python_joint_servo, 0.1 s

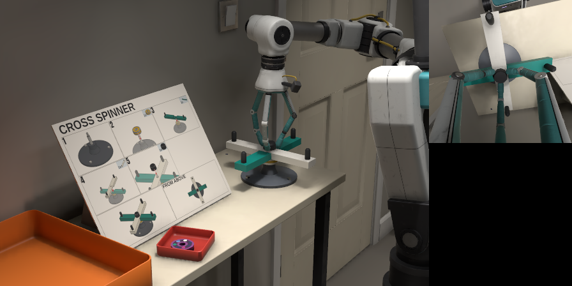R joints 98 49 -81 114 -87 97 -163, 464 -140 895, 2 1 -100, 67 74 3, 30, tips 0 -22 200, 19 10 200, -19 11 200. Torso joints 246. Base. Camera -398 1278 1476, 56 -76 -33, -81 -59 -1
arm.servo_j([1.709, 0.861, -1.422, 1.989, -1.526, 1.688, -2.842])
arm.gripper.move(0.030)
arm.move_thumb(0.000, -0.022, 0.200)
arm.move_index(0.019, 0.010, 0.200)
arm.move_middle(-0.019, 0.011, 0.200)
torso.move(0.246)
base.move(0.000, 0.000, 0.000)

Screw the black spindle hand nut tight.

arm.servo_j([1.704, 0.860, -1.420, 1.988, -1.526, 1.687, -2.275])
arm.gripper.move(0.012)
arm.move_thumb(0.000, -0.005, 0.194)
arm.move_index(0.001, 0.001, 0.193)
arm.move_middle(-0.002, 0.000, 0.193)
